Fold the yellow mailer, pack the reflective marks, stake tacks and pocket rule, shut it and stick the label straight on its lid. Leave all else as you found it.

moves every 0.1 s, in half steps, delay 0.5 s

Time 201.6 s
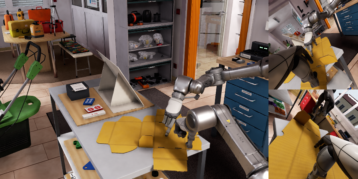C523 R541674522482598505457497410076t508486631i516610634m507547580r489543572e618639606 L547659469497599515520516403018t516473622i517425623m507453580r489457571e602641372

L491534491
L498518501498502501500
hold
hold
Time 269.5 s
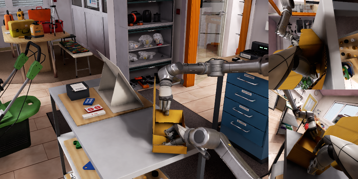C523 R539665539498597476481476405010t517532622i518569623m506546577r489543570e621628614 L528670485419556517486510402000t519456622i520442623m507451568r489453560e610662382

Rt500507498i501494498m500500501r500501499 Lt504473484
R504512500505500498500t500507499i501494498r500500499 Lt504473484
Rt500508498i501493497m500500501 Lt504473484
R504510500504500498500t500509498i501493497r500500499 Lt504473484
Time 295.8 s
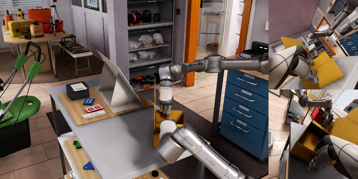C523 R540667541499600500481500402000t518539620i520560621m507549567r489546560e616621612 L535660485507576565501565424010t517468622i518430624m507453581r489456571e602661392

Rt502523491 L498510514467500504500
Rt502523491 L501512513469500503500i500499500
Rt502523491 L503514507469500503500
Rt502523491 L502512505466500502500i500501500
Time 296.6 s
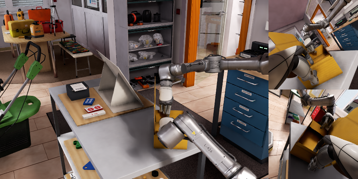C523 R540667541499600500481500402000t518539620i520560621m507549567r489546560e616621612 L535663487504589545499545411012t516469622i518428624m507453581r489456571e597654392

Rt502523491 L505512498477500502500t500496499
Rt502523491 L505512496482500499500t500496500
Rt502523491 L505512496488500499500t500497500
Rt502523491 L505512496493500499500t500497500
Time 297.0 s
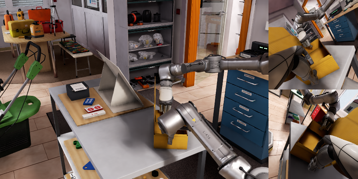C523 R540667541499600500481500402000t518539620i520560621m507549567r489546560e616621612 L535665487502597523498523403009t517467622i518431623m507453577r489456569e591646393

Rt502523491 L505512496496500500500t500498500
Rt502523491 L505512496496500500500
Rt502523491 L505512496496500500500
Rt502523491 L503512497496500500500
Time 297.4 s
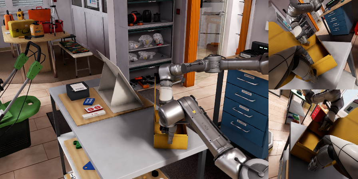C523 R540667541499600500481500402000t518539620i520560621m507549567r489546560e616621612 L535665486501600507498507400007t517465621i518432623m507453575r489456568e588641395

Rt502523491
Rt502523491
Rt502523491 Lt500497499i501504499
Rt502523491 Lt500497499
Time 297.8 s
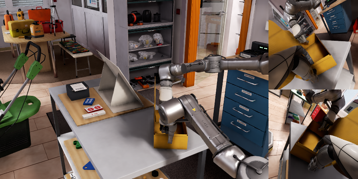C523 R540667541499600500481500402000t518539620i520560621m507549567r489546560e616621612 L535666486500600503498503400006t517465621i518432623m507453575r489456568e587640396

Rt502523491 Lt500497499
Rt502523491i504479485 Lt500496499r500499499
Rt502523491 Lt500495499i500505499m500500501
Rt502523491 Lt500494499
Rt502523491 Lt500494498i501506498r500500499
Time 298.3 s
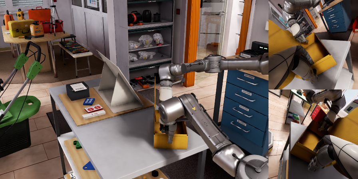C523 R540667541499600500481500402000t518539620i520560621m507549567r489546560e616621612 L535666486499600501498501400006t517465621i519433622m507453575r489456568e586639396

Rt502523491 L504510494t500493499i501507498m500501501
Rt502523491 Lt500492498i501508497m500501500r500500499
R505510498t502523491 Lt500491498i501509497r500500499
R505506498499498498500t502523491 Lt501490497i502510496
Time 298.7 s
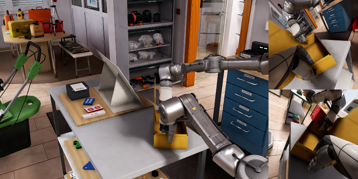C523 R540667541499600500481500402000t518539620i520560621m507549567r489546560e616621612 L535666486499600501498501400005t517464621i518433623m507452574r489456568e586639396

R506502495t502521493i504481487 Lt501489497m500501500r500500499
R506498495497498499500t501517495i503485490 Lt501489497i502511496m500501500
R506496495t501512497i502489494 Lt501488496i502512495m500501500
R503494497498498501500t500504499i501496498 Lt501487496r500500499
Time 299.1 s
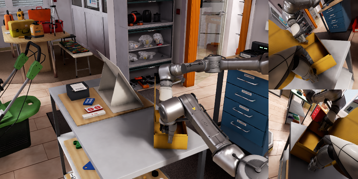C523 R540667541499600500481500402000t518539620i520560621m507549567r489546560e616621612 L535666486499600501498501400004t517463621i518434623m507452574r489456567e586639396

R501492497t500501499i500499500 Lt501487496i502513494
R501490497t500500499i500500499 Lt501486496i502514494m500500499
R501488497t500501499i500498499 Lt501485495i502514493r500499499
R502480499i500498499 Lt501485495i503515493
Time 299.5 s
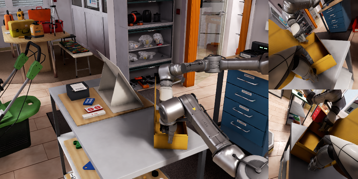C523 R540666540500600499482499402000t518539621i519560621m507549568r489546560e616621612 L535666486499600501498501400004t518463621i519434623m507452573r489456566e586639396

R502470499t500500499i501500499 Lt501484494i503515492
R500464500t499496499i500503498 Lt501483494i503516492r500500499
R502464499500502500500t500497500i501502499m500500503r500499503 Lt501482494m500500499
R506472489502506499500t499495500i500505499e492480497 Lt501482494i503517492
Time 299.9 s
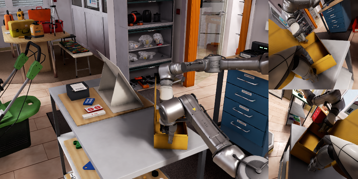C523 R540665540500600498483498401002t518537621i519563622m507549568r489546560e616621612 L535666485500600501498501400003t518463621i519435623m507452572r489456565e586639396

R509482476504510498500t499495501i499506501m500499505r500498505 Lt501481493i503518491e498498501
R510486469505514498500t498491501i498508501m500499506r500499505 Lt501481493i504519489r500500499
R511486466503514497500t499495501i498504501m500500506r500499506 Lt501481493i504520489m500500499
R509486467503514497500t499494501i499505501m500500506r500499505 Lt501480492i504521488
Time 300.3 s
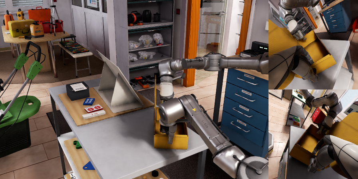C523 R540659540500600498483498401007t517534620i519566622m507549568r489546560e615618612 L535666485500600502498502400003t518463621i519435623m507452572r489455564e587639396

R510488469505512498500m500500504 Lt501480492r500499499
R512488468505512498500t499494501i499506501m500499503r500500502 Lt501480492i503522487
R512486468504514498500t500498500i500503500r500500501 Lt502479491i503523486m500500499
R510486469504514498500t499496501i499505500 Lt502478491i503525485
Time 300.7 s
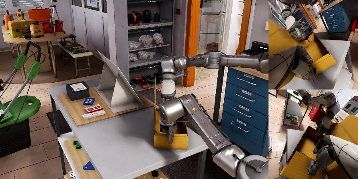C523 R542655535501600501475501403017t516527621i518573622m507547574r489544566e614615612 L535666485500600501498501400002t518462620i518435623m507452571r489455563e586639396

R510486469504514498500t500498500i500502500 Lt502477490
R509486467504512498500t499495503i499505502 Lt502476490i505525485r500500499
R509486467505512498500t500497502i500501500 Lt502475489i505525484m500499499
R510488469505514498500t499496504i500504503 Lt503475489i506526484
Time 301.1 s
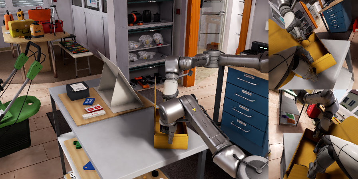C523 R544653528504600504466505406025t515521622i517578624m507547579r489544571e612613610 L535666485500600502499502400001t518461620i521435623m507452570r489454562e586639395

R512488468504514498500 Lt502475489i505526483
R512488468503514497500t499495504i500506505 Lt502475489
R511488471505514496500t499497503i500502501 Lt503475489
R513490470505514498500t499494504i500504503 Lt502475489
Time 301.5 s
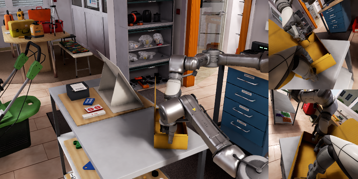C523 R546650522506600507457508410031t514518624i516583624m507547580r489543571e610611607 L535666485500600501498501400001t518461621i519435623m507452569r489454561e586639395

R515492469504512498500t500498502i500500501 Lt502475489
R515494471504512498500t499497503i500504504 Lt502476489
R515496471504514498500t500500501i500500501 Lt502476489
R517498470504514498500t500498502i500504504 Lt502476489
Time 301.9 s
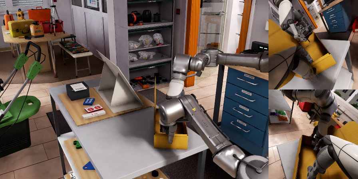C523 R548647515509599509448513416037t513513628i516587628m507547580r489543571e606609604 L535666485500600501498501400001t518460621i519435623m507451568r489454561e586639395

R517498470505512498500i500501502 Lt502476489
R519500469505512498500t499495502i500505504 Lt502476489
R520500471503514497500t500498501i500501501 Lt502476489
R521502473503514497500t499495500i500504501 Lt502476489
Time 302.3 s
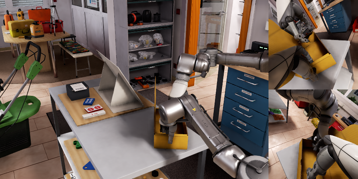C523 R551646509512599511440516422043t512510632i516590631m507547580r489543571e603607600 L535666485500600502498502400001t518460621i519435623m507451568r489454561e586639395

R521502473505514498500t500499500i500501500 Lt502476490
R520500471505512498500t499495500i500505501 Lt502476490
R518500472504512498500t500498500i500502500e484488470 Lt502476490
R518502472504514498500t499495500i500504500 Lt502476489
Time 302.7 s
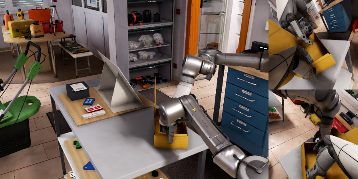C523 R554646503515598513433520428048t511506634i516595635m507547580r489543571e600606595 L535666485500600502498502400001t518460620i519435623m507451568r489454561e586639395

R519500474504514498500t499494500i500506500 Lt502476489
R512500483t498491500i500510500 Lt502476489
Rt498491499i500510499 Lt502476490
Ri500507499 Lt502476490
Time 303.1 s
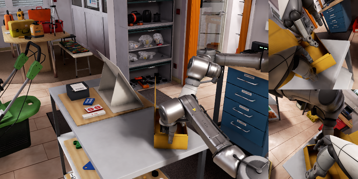C523 R558646497518597515427524436054t511503634i516598635m507547580r489543571e597605589 L535666485500600502498502400001t518460621i519435623m507451568r489454561e586639395

Lt502476490
Lt502476489i505527482
Lt502476489
R503500501 Lt502476489
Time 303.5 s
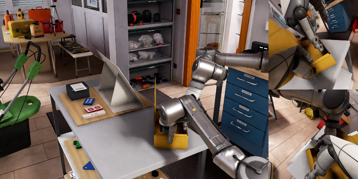C523 R561647492520597516422526442067t509494634i516607635m507547580r489543571e595603585 L535666485500600502498502400001t518460620i519435623m507451568r489454561e586639395

R503510503 Lt502476490
R504520505 Lt502476490
R502524504 Lt502476490
R501520502 Lt502476490
R503516501 Lt502476490
R503514503 Lt502476490
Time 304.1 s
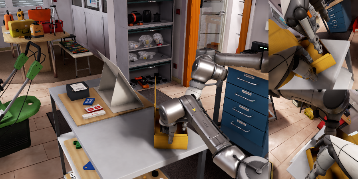C523 R561647492520597515423526442073t509490633i516612634m507547580r489543571e595603585 L535666485500600502498502400001t518460620i519435623m507451568r489454561e586639395

R502518504501500497500 Lt502476490
R502522504i501500500 Lt502476490
R502528504 L503510501t502476490
R502534505i502501500 Lt502477490
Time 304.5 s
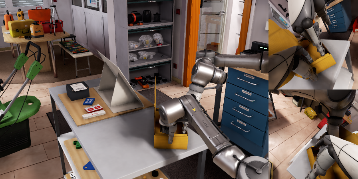C523 R561651493520597515423526442073t509490633i516612634m507547580r489543571e595606585 L535666485500600501498501400001t518460620i519435623m507451568r489454561e586639395

R501538508 L503514503t502477490
R501542508i503501500 L503516503t502477490
R501546506 L503520503t502476490
R501548506 L503522503t502477490
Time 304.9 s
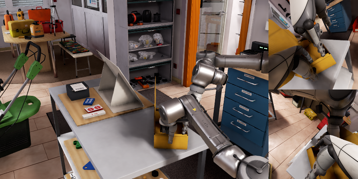C523 R561652493518597514422523441073t509490633i515612634m507547580r489543571e596608586 L535666485499600501498501400001t518460621i519435624m507451568r489454561e586639395

Ri504502500 Lt502475489i505526483
R496502500501500497500t500503501i504498501 L496502500500500500500t502476489
Lt502475490
R497500497i503497501 Lt502476489
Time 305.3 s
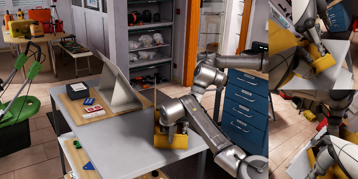C523 R561653493515598512422519441073t509490633i515611634m507547580r489543571e597610588 L535666485499600501499501400001t518460620i519435623m507451568r489454561e586639396

Ri500499500 Lt502476489
Lt502476489
R504496500507502490500t500497499i500502499 L504502500501500497500t501487496i502514493
R502486499514504483500i500502500 L507500501501502497500t500499500i500501500
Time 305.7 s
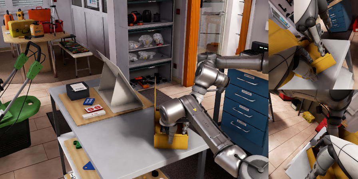C523 R561653493511599509421514440072t509490633i516611635m507547580r489543571e598612590 L535666485499600501499501400001t518460620i519435623m507451568r489454561e586639396

R501482497514504483500 L508498503501502497500t500501500i500499500
R501482497508502490500i499500500 L506496504
Lt500501500i500499500
R503494503 Lt500501500
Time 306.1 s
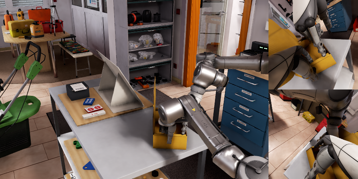C523 R560653493513599510421516440069t509493634i517610635m507547580r489543571e597610588 L534666485499600501499501400000t518460620i519435623m507451568r489454561e586639396

R503496501 Lt500501499i500499499
hold
hold
R503500501
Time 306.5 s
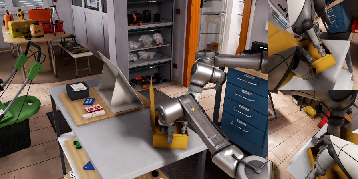C523 R561650492523596517422529444073t509490633i517612634m507547580r489543571e595605583 L534666485500600502498502400003t518462621i519433624m507451568r489454561e586639396

hold
Lt499501501i499502499m500502512r500503510
Lt500498501i500505499m500502509r500502508
Lt500496500i501507498m500501503r500501503
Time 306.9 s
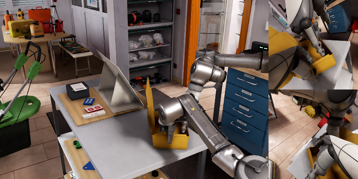C523 R561649492523596517422529444073t509490633i517612634m507547580r489543571e594604583 L534666485501600502498502400007t517464620i519431623m507451568r489454561e586639396

Lt500495499i501506498m500500497r500500497
L502502499t500496499i501505498r500500497
Lt500498500i500503500m500500497r500499497
Lt500499500i500502500m500499498
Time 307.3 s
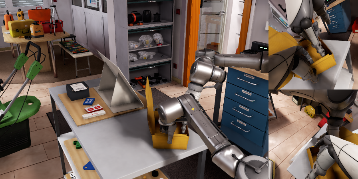C523 R561650492523596517422529444073t509490633i517612634m507547580r489543571e594604583 L534666485500600502498502400006t517465621i518431623m507453573r489456566e586639396

Lm500499500r500499499
Lt499500500i500501500m500500502r500500501
Lm500500504r500501503
Lr500501503
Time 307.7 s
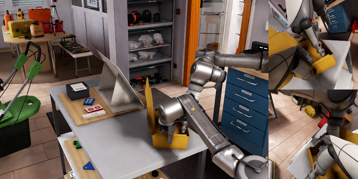C523 R561650492523596517422529444073t509490633i517612634m507547580r489543571e594604583 L534666485500600502498502400004t517463621i519433623m507453572r489456565e586639396

Lt499501500m500500503r500501503
Li500501500m499500503r500500502
Lr500500502
Lm500500503
